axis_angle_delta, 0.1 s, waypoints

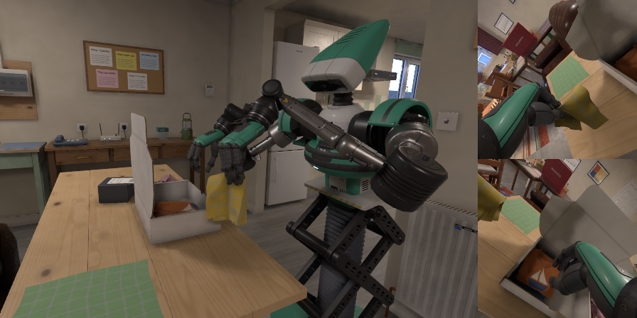R 497 -159 990, 14 1 -99, 99 9 14, 19, tips 15 30 124, 21 64 125, 4 64 125, -13 64 122, -28 66 109. L 517 105 1030, 0 11 -99, -100 0 0, 0, tips 18 -43 125, 21 -57 127, 2 -48 126, -12 -46 122, -27 -49 109. Base. Camera 796 638 1205, -47 -86 -21, -88 47 3

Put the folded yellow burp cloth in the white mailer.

right position: -0.1 0.1 0.0; rotation: -0.08 -1.00 0.04 0.8; gripper: 1.9; thumb: 0.0 -0.1 0.0; index: 0.0 0.1 -0.1; middle: 0.0 0.0 0.0; ring: 0.0 -0.1 0.0; little: 0.0 0.0 0.0
left position: 0.1 0.0 0.0; rotation: -0.12 0.37 -0.92 0.4; thumb: 0.3 -4.1 -2.2; index: -0.2 2.8 -1.2; middle: 0.3 1.1 -0.7; ring: 0.0 0.0 0.0; little: 0.0 0.0 0.0
base: -0.2 -1.9 0.0
